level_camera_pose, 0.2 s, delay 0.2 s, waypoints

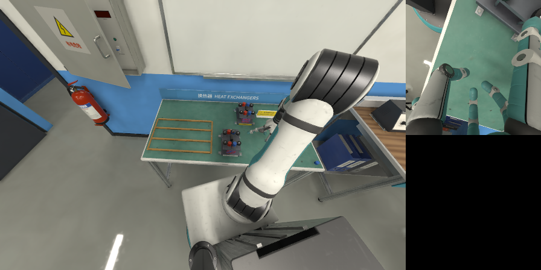R 397 688 473, -1 100 1, 47 0 88, 35, tips 0 -25 146, 112 -36 130, 15 21 146, -15 21 146, -112 -36 130. Base. Camera 828, 0 82 58, 100 0 0
R599672368499600501547500588035t500500500i500500500m500500500r500500500l500500500 B500500500

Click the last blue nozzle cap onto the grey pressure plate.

R629672358500600500564500577035i502500498l498499498 B500499500
